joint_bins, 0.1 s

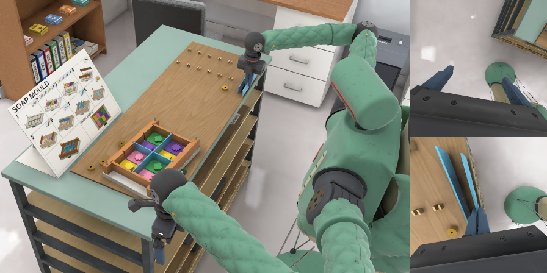R joints 94 94 -93 129 -89 91 -48, 505 -523 44, 0 0 -100, -99 11 0, 2. L joints 23 116 -8 128 119 -88 30, 467 508 264, 0 0 -100, 0 -100 0, 110. Torso joints 514. Base. Camera 202 1159 1289, 20 -70 -68, -95 -32 5

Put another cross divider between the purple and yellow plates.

130 127 133 128 133 134 128 0 128 128 128 128 128 128 128 255 128 128 128 128
